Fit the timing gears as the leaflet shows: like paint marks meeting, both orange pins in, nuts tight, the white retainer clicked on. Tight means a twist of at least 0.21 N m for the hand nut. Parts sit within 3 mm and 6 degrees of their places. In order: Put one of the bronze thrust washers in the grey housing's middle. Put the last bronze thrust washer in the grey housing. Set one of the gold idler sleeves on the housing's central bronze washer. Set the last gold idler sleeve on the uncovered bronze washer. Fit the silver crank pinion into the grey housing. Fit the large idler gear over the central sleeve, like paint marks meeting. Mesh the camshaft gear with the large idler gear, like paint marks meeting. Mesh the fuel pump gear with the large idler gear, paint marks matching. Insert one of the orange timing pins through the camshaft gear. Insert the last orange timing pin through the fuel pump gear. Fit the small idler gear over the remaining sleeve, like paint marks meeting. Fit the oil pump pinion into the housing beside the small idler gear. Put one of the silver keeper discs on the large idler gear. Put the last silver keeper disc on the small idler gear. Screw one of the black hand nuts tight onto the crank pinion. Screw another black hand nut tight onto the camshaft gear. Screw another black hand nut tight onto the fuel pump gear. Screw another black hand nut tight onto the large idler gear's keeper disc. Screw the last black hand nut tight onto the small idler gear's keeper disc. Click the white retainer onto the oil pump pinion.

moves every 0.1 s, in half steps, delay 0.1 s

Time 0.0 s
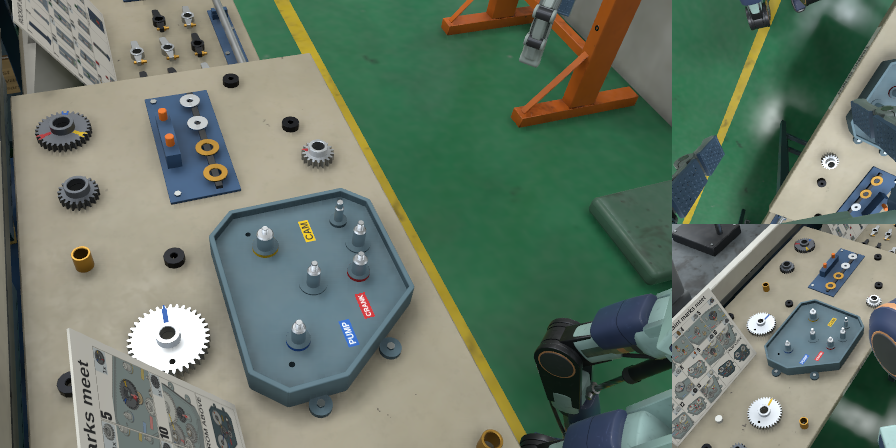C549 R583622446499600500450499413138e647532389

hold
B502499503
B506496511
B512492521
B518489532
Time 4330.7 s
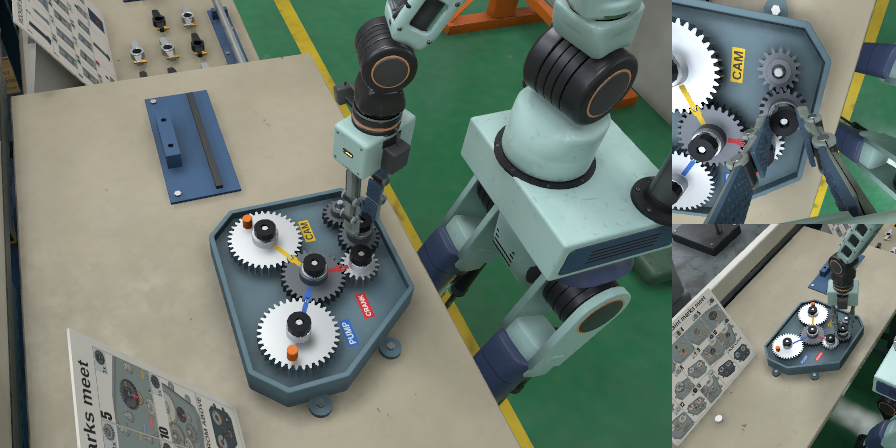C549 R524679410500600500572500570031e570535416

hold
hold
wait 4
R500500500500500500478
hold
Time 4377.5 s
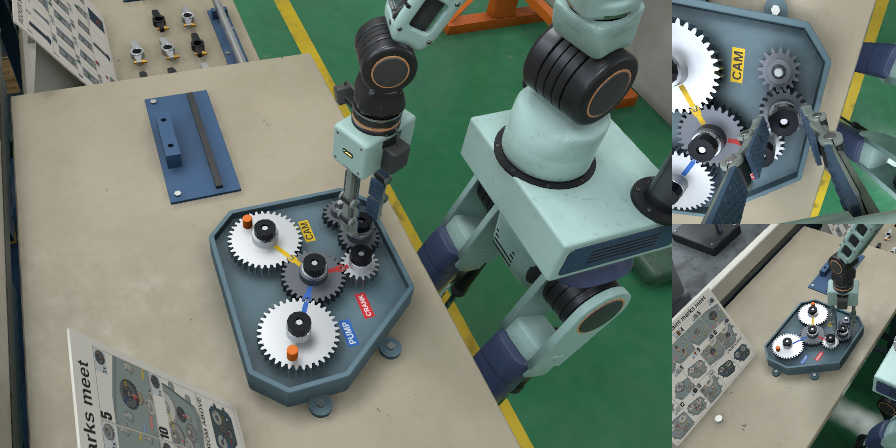C549 R524679410500600500572500569040e570535416

hold
hold
hold
hold
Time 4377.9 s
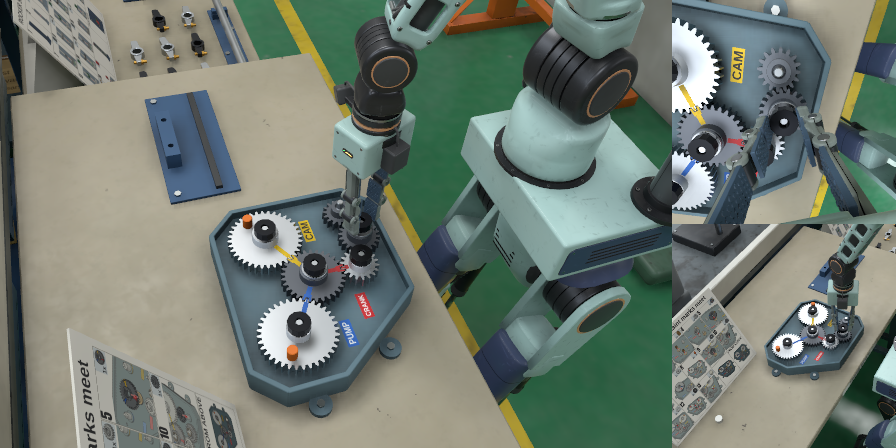C549 R524679410500600500572500569032e570535416

hold
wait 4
R500500500498500501515
R500500500498500501509
hold
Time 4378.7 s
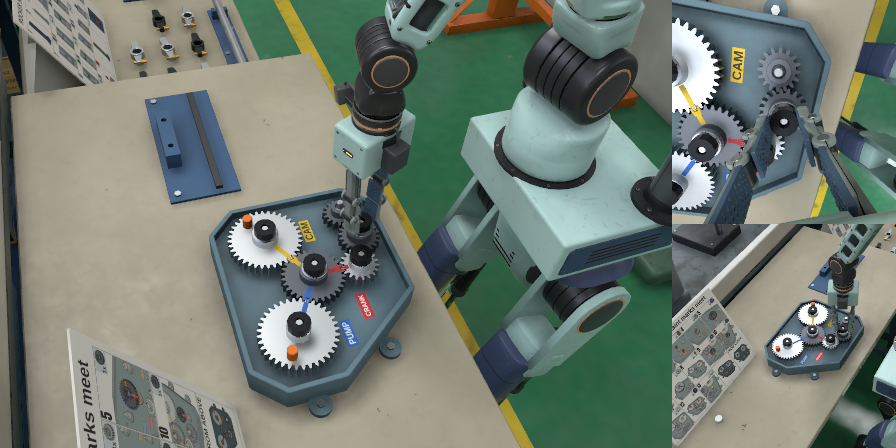C549 R524679410500600500572500569032e570535417

hold
hold
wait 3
R500500500500500500478
hold
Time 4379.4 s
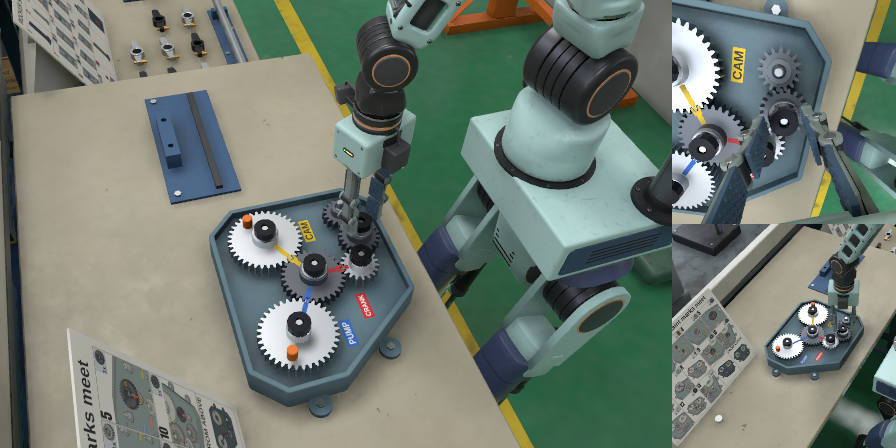C549 R524679410499600499572501569040e570534417

hold
hold
hold
hold
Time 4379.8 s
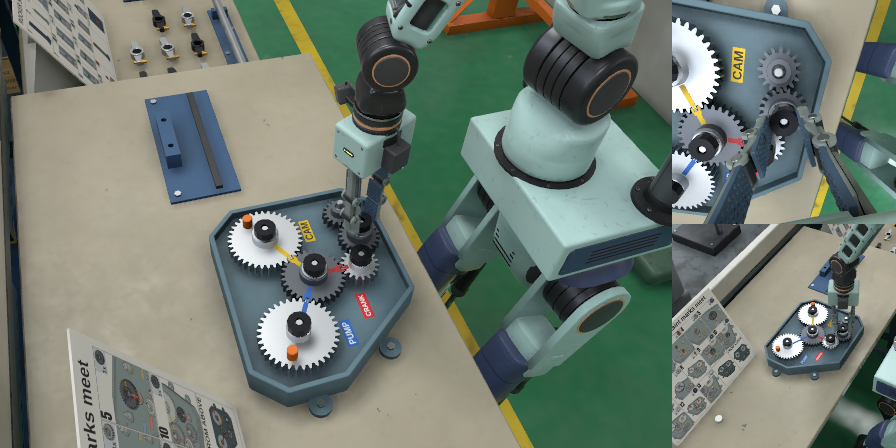C549 R524679410499600499572501569032e570534417

hold
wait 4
R499500498500500500515
R499500498500500500509
hold
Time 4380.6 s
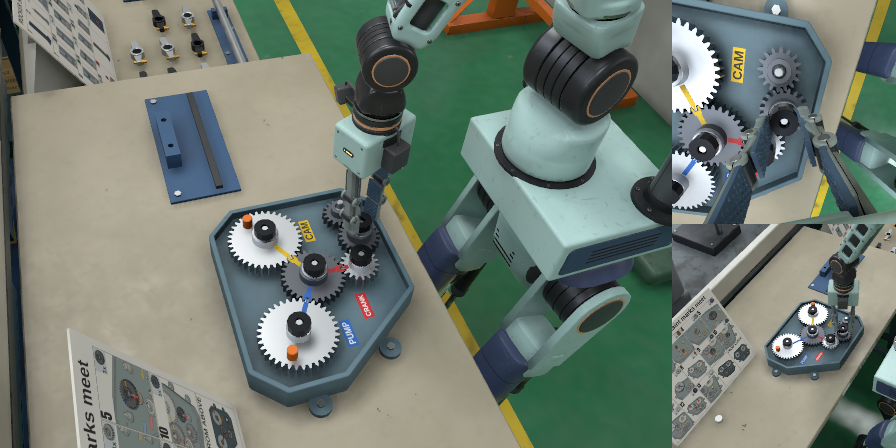C549 R524679410499600499572501569036e570534417

hold
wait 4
R500500500500500500478
hold
hold
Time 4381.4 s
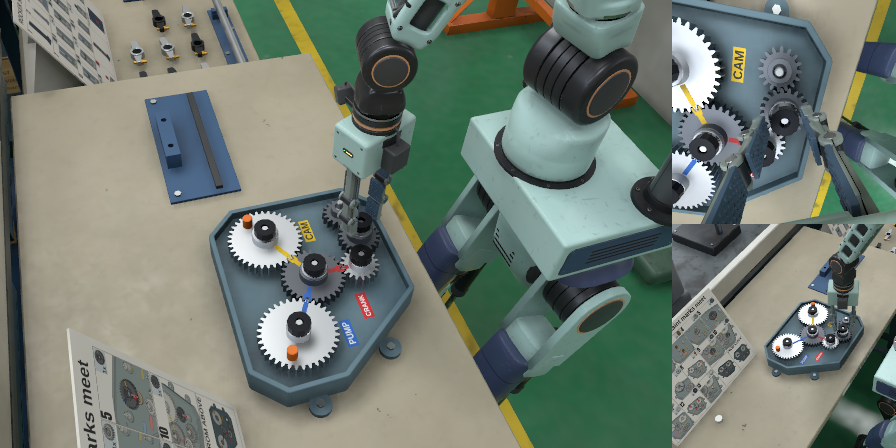C549 R524679410499600499572501569040e570535417

hold
hold
hold
hold
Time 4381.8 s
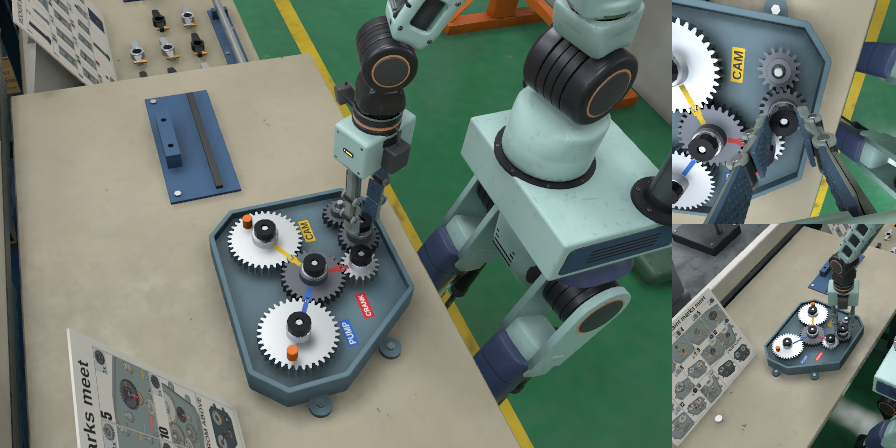C549 R524679410500600500572501569031e570535417

hold
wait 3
R499500498501500502515
R499500498501500502509
R500500500
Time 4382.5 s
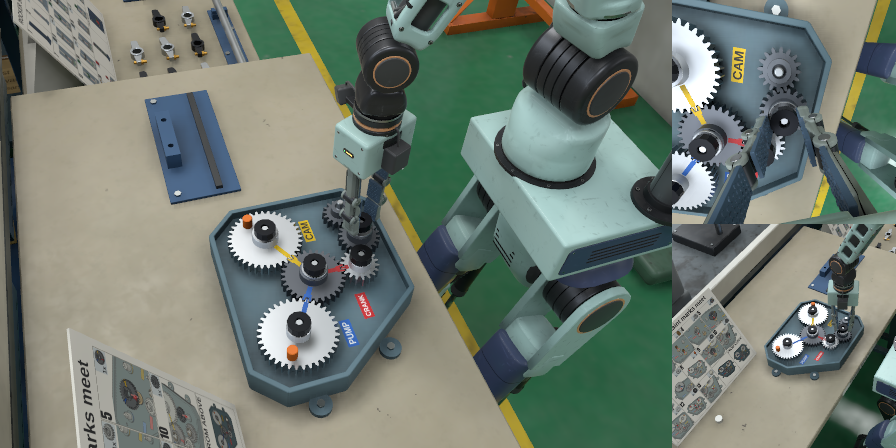C549 R523679410499600500572501569036e570534417

hold
hold
hold
hold
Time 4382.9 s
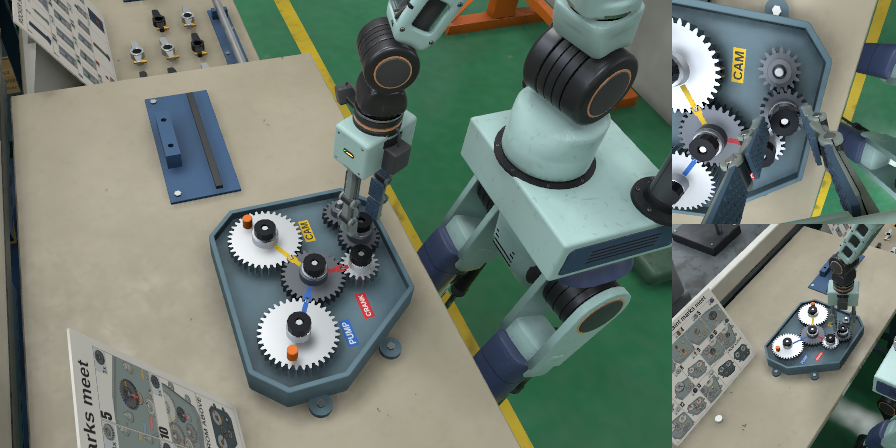C549 R524679410499600500572501569040e570534417

hold
hold
hold
R500500500499500498478
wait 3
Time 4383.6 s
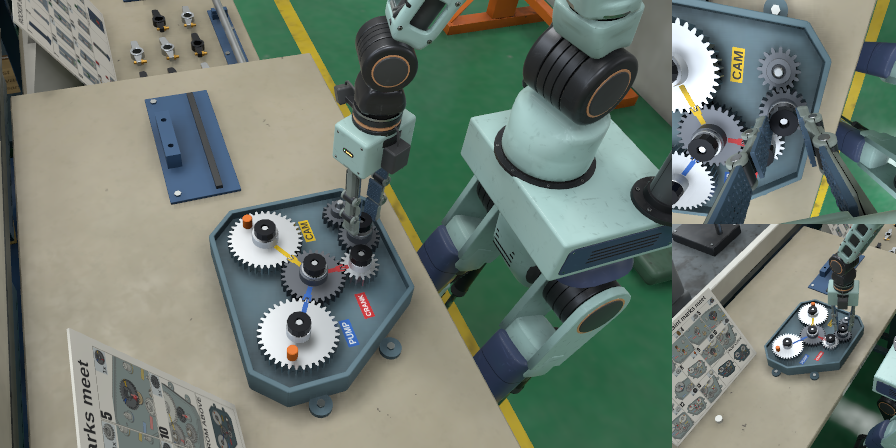C549 R524679410500600500572500569032e570535417

hold
hold
hold
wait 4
R499500498501500502514
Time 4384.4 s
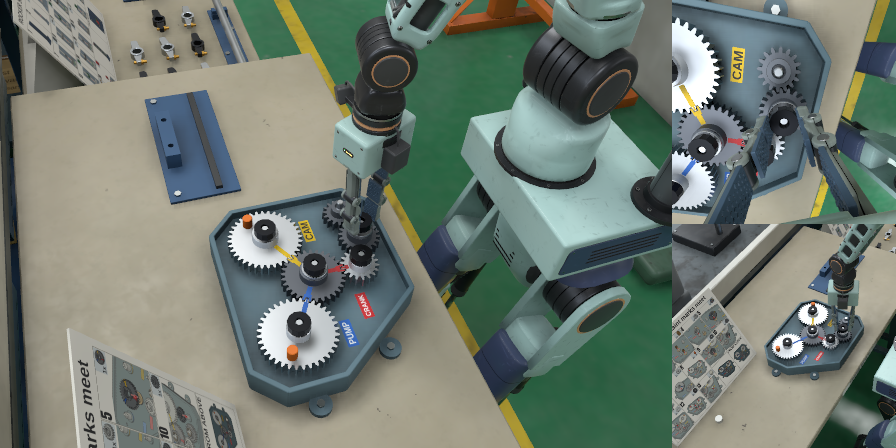C549 R524679410500600500572500569031e570535417

R499500498501500502509
hold
hold
R501500502
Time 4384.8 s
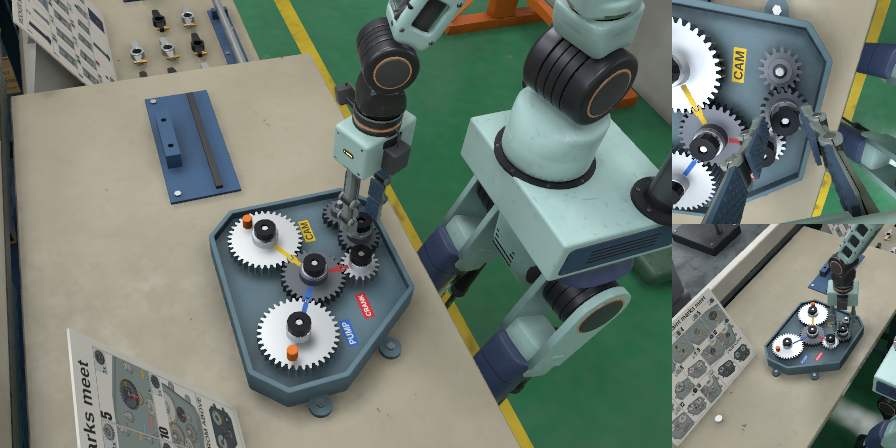C549 R523679410499600500572501569040e570534416

hold
hold
hold
R500500500500500500478
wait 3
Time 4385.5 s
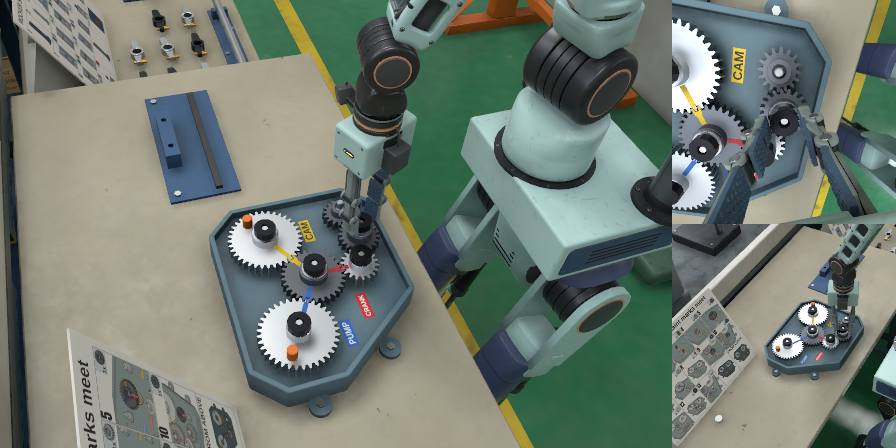C549 R524679410499600500572500569032e570534417

hold
hold
hold
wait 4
R499500498500500500514
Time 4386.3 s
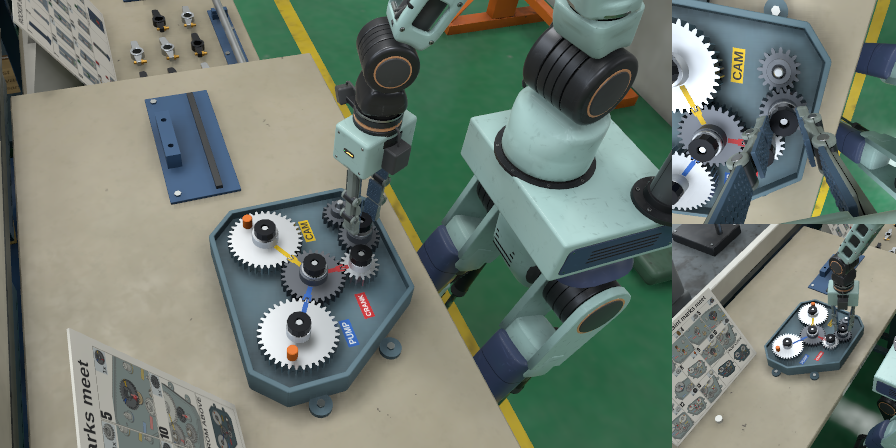C549 R524679410499600500572500569031e570534417

R499500498500500500509
hold
hold
R501500502
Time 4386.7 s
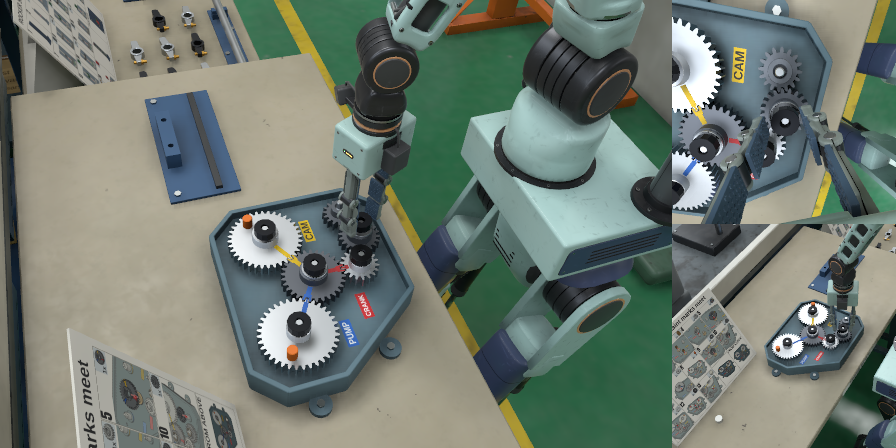C549 R523679410499600500572500569040e570534416

hold
hold
hold
R500500500500500500478
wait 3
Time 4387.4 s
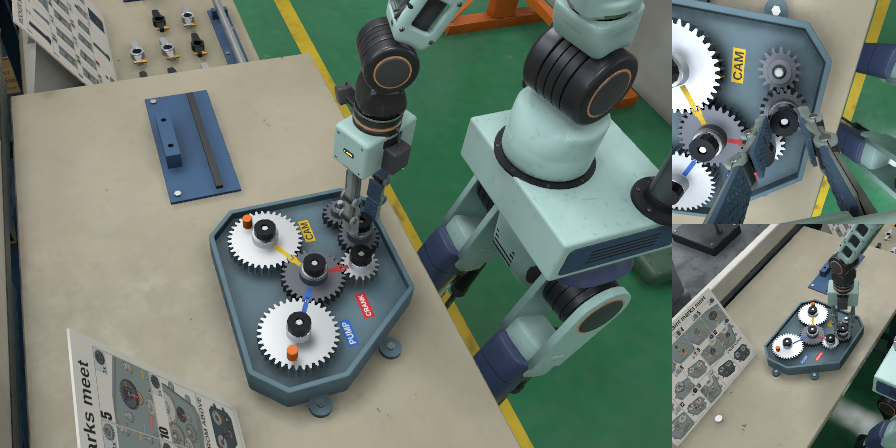C549 R524679410499600500572500569032e570534417

hold
hold
hold
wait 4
R499500498500500500514
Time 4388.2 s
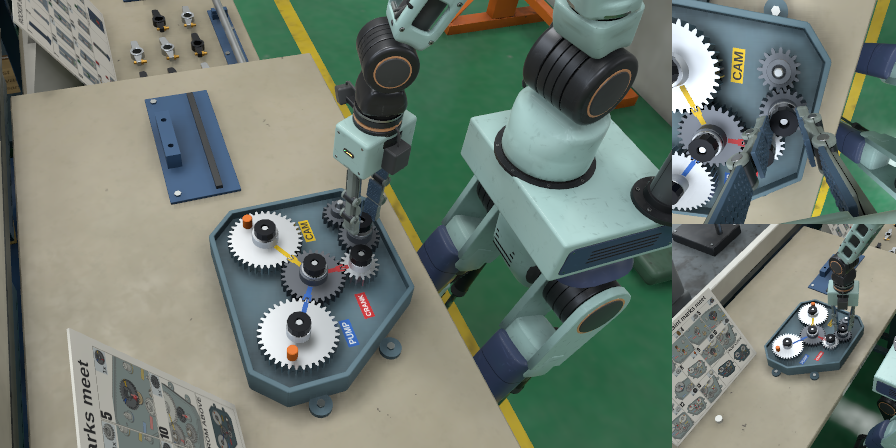C549 R524679410499600500572500569031e570534417

R499500498500500500509
hold
hold
hold
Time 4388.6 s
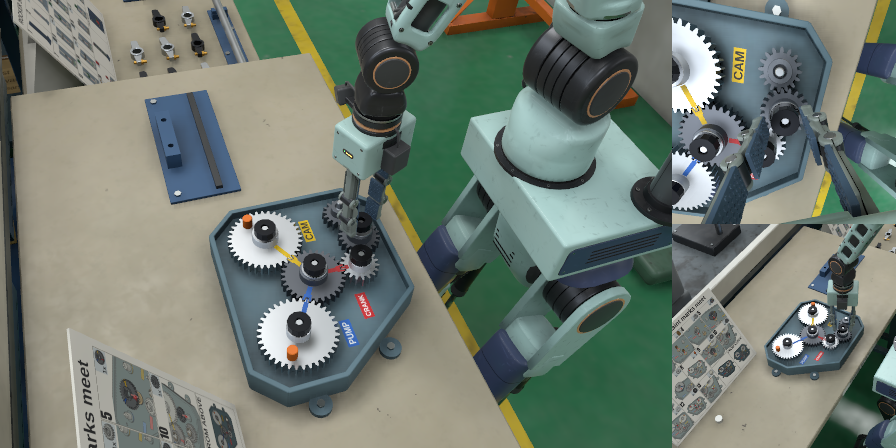C549 R523679410499600500572500569040e570535416

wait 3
R501500502500500500478
hold
R500500500
hold
hold
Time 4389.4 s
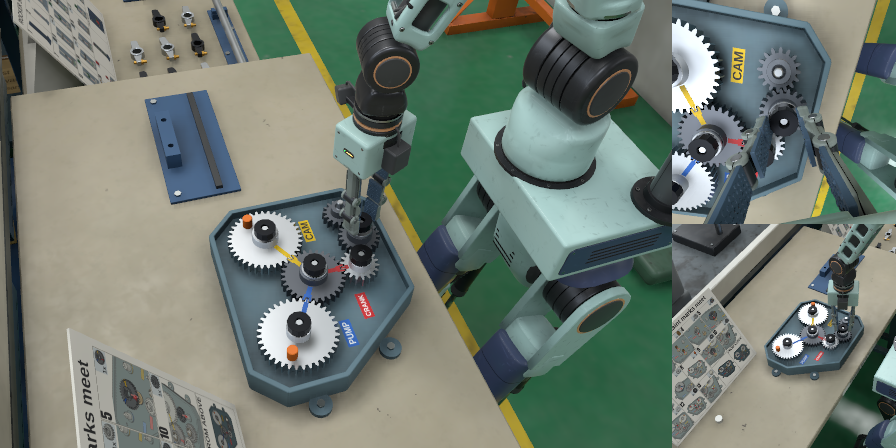C549 R524679410499600500572500569032e570534417

hold
hold
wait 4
R499500498500500500515
R499500498500500500509
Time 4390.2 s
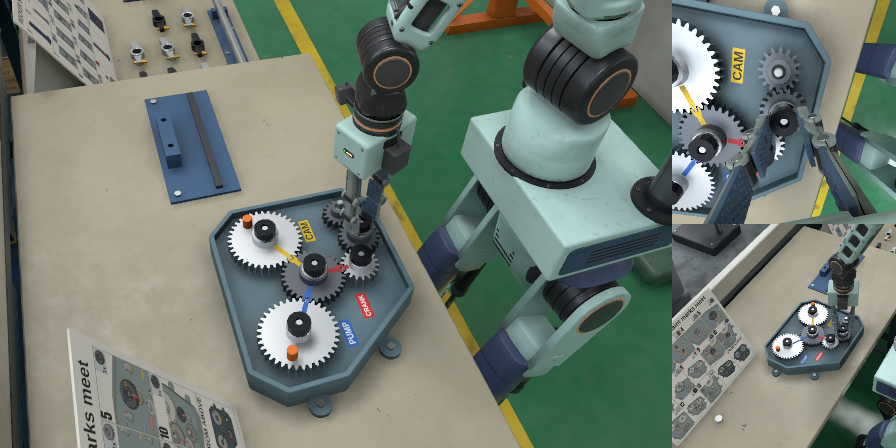C549 R524679410499600500572500569031e570534416

hold
hold
R501500502
hold
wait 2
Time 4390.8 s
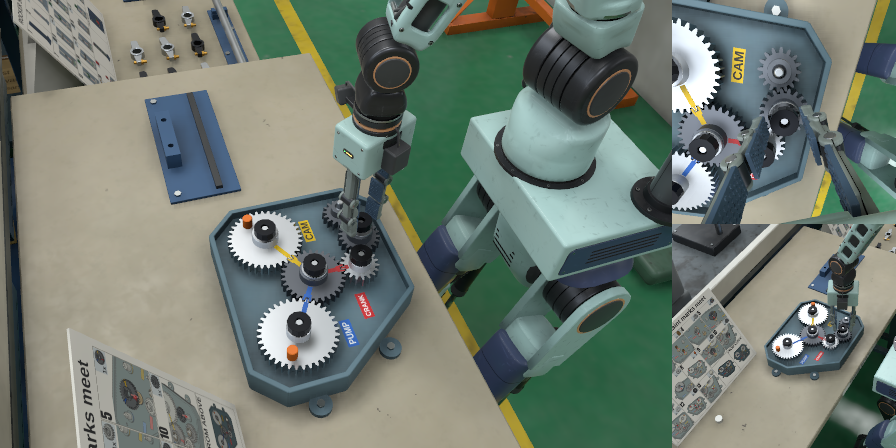C549 R524679410499600500572500569040e570534416

R500500500500500500478
hold
hold
hold
hold
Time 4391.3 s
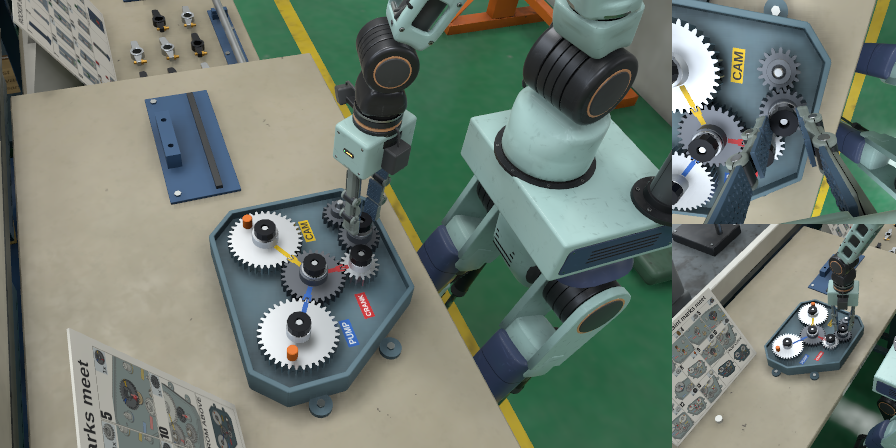C549 R524679410499600500572500569032e570534417

hold
hold
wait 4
R499500498500500500515
R499500498500500500509
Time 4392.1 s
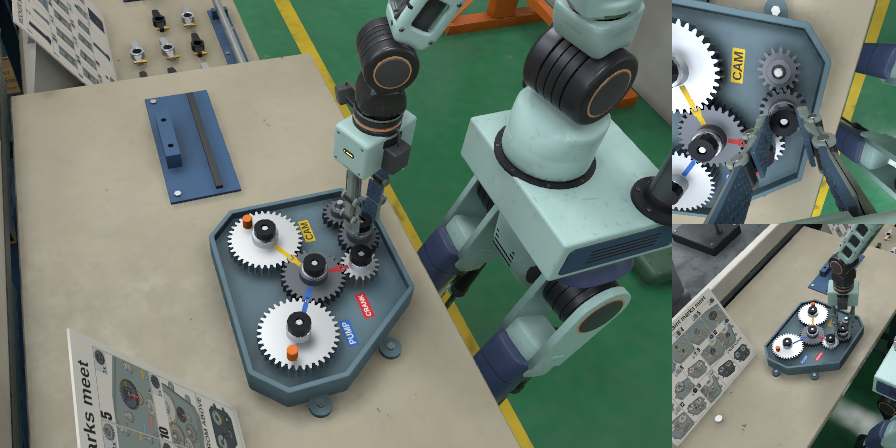C549 R524679410499600500572500569031e570534416

R500500500
hold
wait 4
R500500500500500500478
hold
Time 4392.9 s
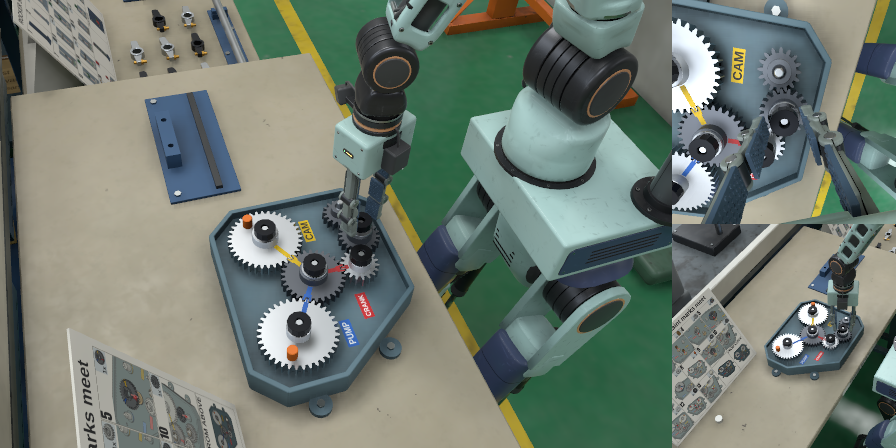C549 R524679410499600500572500569040e570534416

hold
hold
hold
hold
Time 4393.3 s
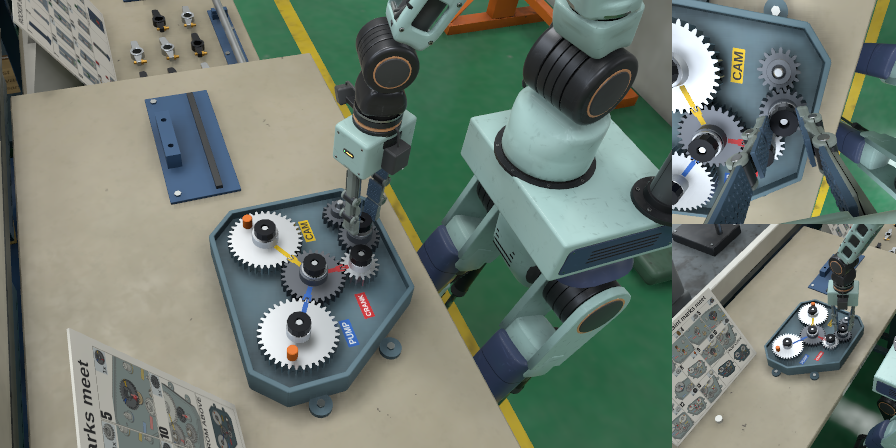C549 R524679410499600500572500569032e570535416

hold
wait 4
R499500498500500500515
R499500498500500500509
hold
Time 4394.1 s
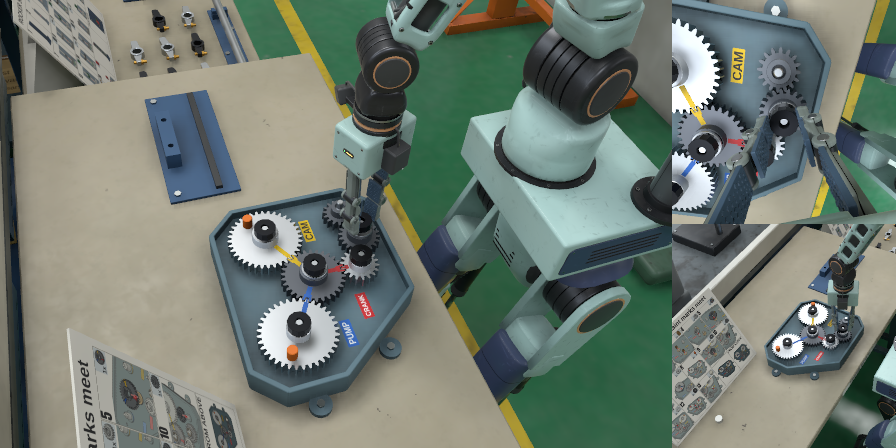C549 R524679410499600500572500569031e570535416

hold
hold
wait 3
R501500502500500500478
hold
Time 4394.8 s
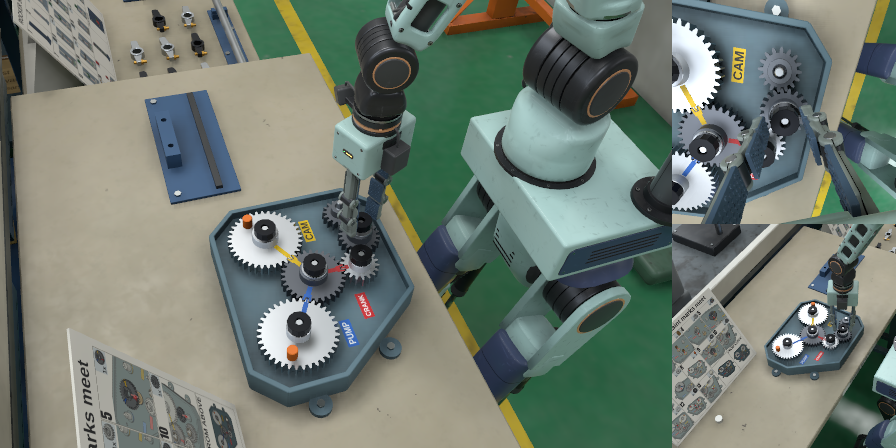C549 R524679410499600500572500569040e570535416

R500500500
hold
hold
hold
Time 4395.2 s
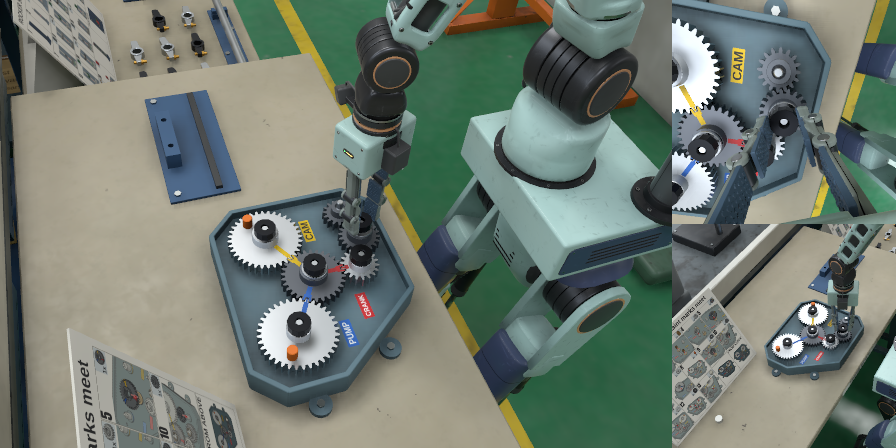C549 R524679410499600500572500569032e570535416

hold
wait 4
R500500500500500500515
R500500500500500500509
hold
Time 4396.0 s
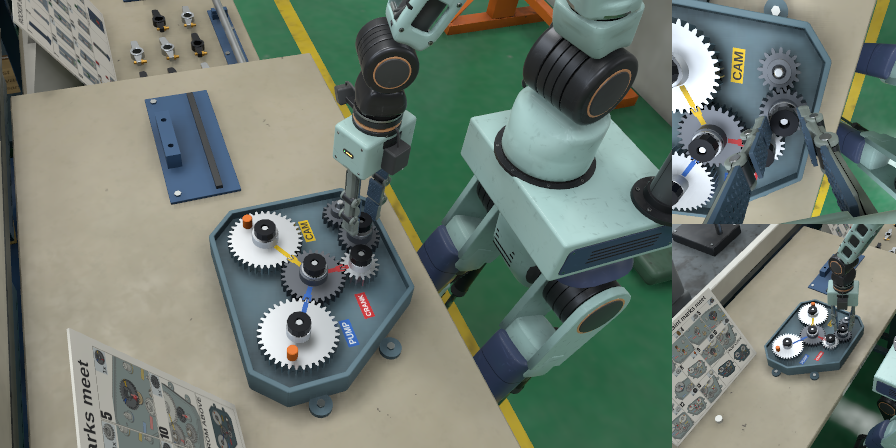C549 R524679410499600500572500569039e570535416

R500500500
hold
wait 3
R500500500500500500478
hold
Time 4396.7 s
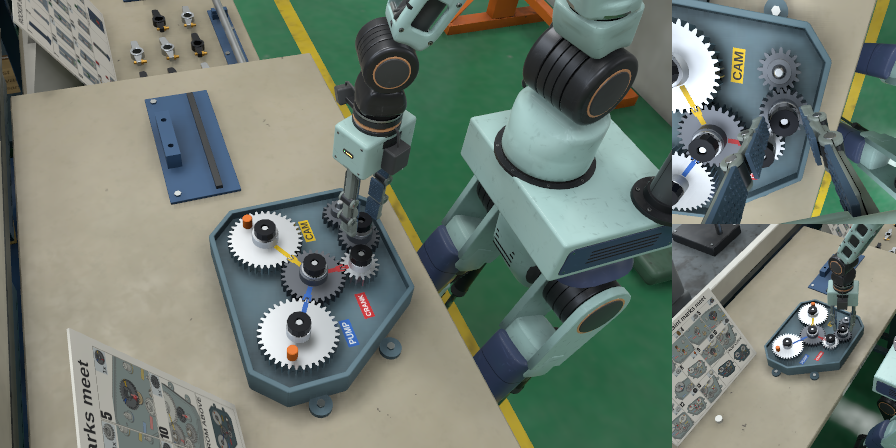C549 R524679410499600500572500569040e570535416

hold
hold
hold
hold
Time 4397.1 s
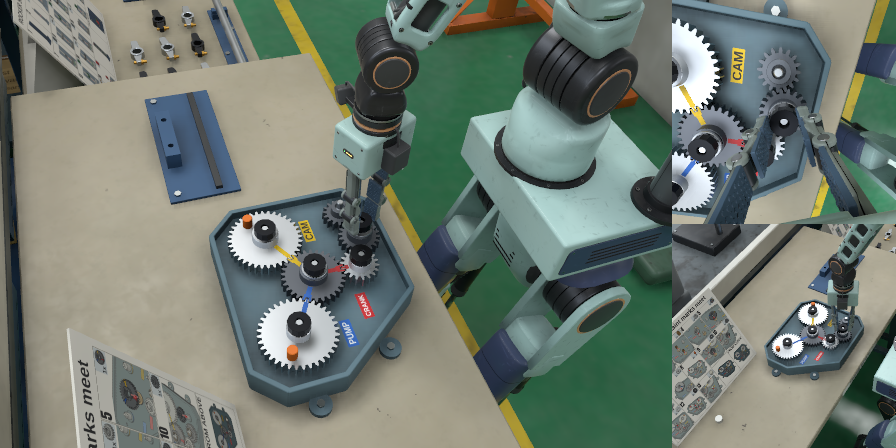C549 R524679410499600501572500569031e570535416

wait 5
R500500500500500500515
R500500500500500500509
hold
hold
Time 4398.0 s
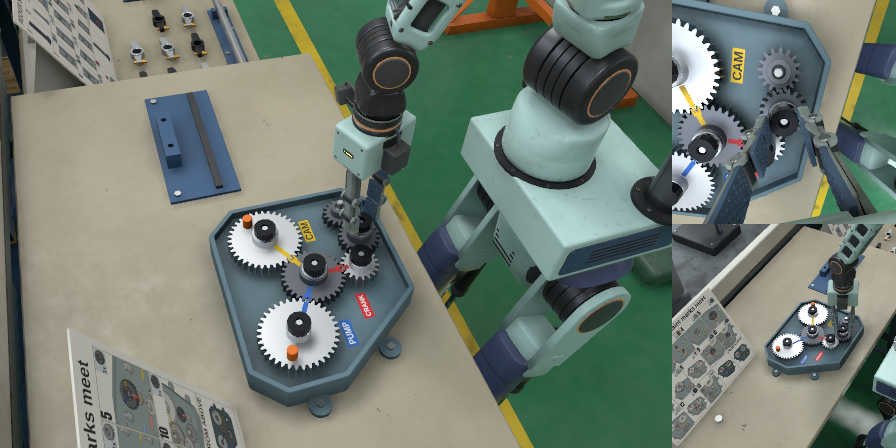C549 R524679410499600501572500569037e570535416

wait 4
R500500500500500500478
hold
hold
hold
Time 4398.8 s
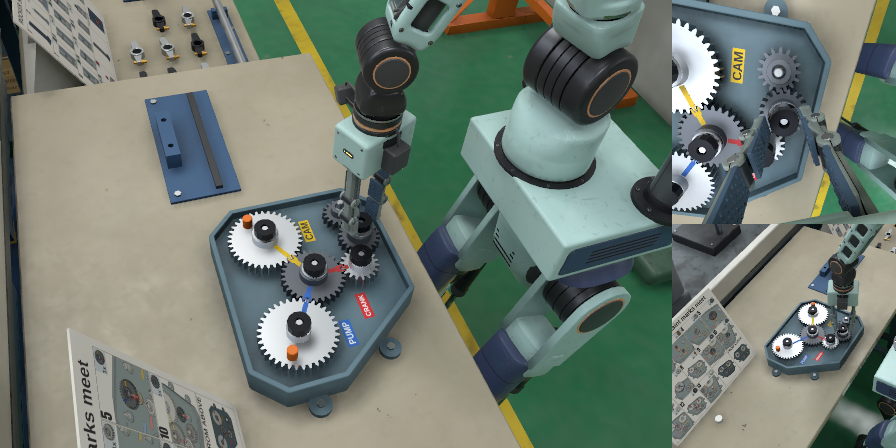C549 R524679410499600501572500569033e570535416

hold
hold
hold
hold
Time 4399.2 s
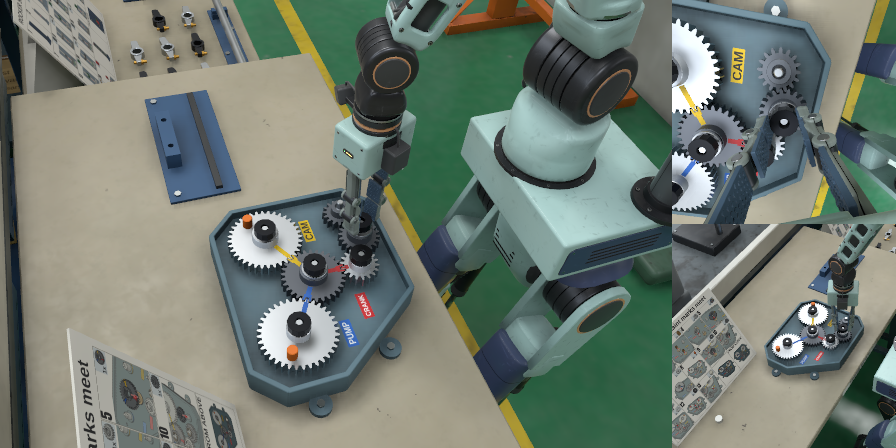C549 R524679410499600501572500569031e570535416

hold
hold
hold
R500500500498500501515
R500500500498500501509
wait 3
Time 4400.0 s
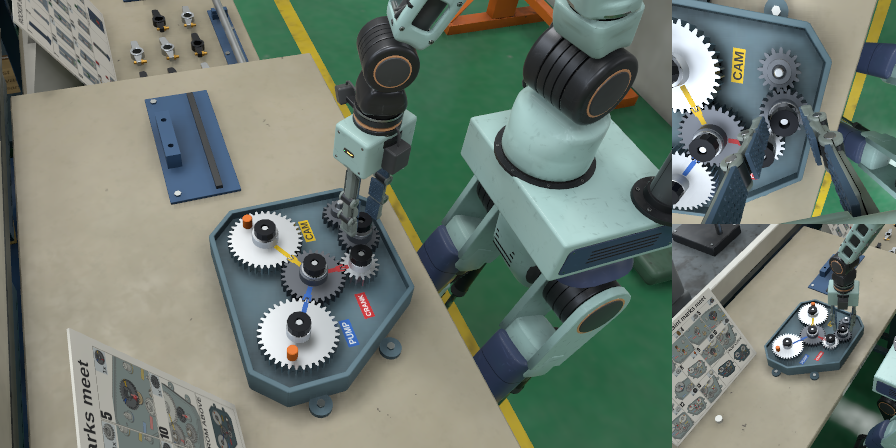C549 R524679410499600500572501569041e570534417

hold
hold
hold
R500500500502500499478
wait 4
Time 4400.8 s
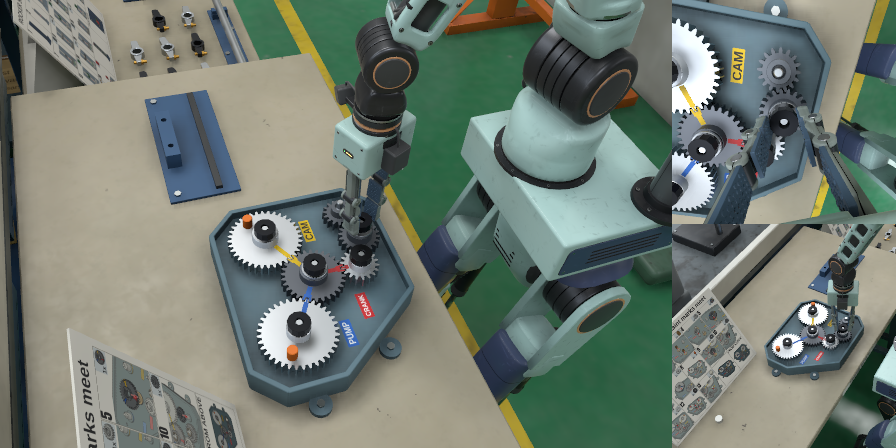C549 R524679410499600501572500569032e570535416

hold
hold
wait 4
R500500500498500501514
R500500500498500501509
